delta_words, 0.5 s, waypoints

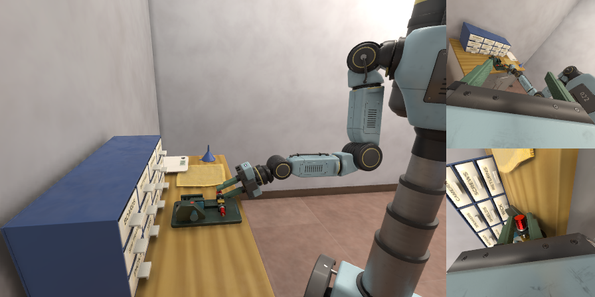R 0 379 634, -91 39 -15, 38 92 4, 27. L 460 -21 194, -76 7 65, 58 -39 72, 110. Camera 1226, 0 33 94, 100 -1 0

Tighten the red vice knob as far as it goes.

R left 4 up 1 near 1 tipaway 4 ccw 1 tipright 34 open 1 L right 0
